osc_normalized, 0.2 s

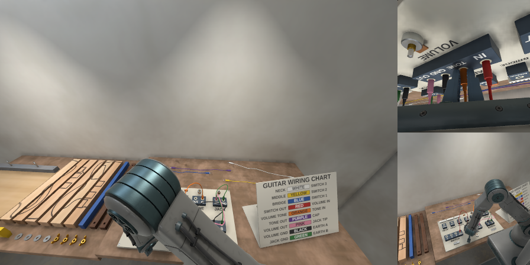R 330 274 56, 57 -33 -75, 51 86 1, 10. Base. Camera 11 155 770, 85 5 -53, 6 -100 0

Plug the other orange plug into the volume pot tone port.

[-0.018, 0.012, 0.053, -0.010, -0.029, -0.001, 0.61, 0.001, 0.000, -0.001]
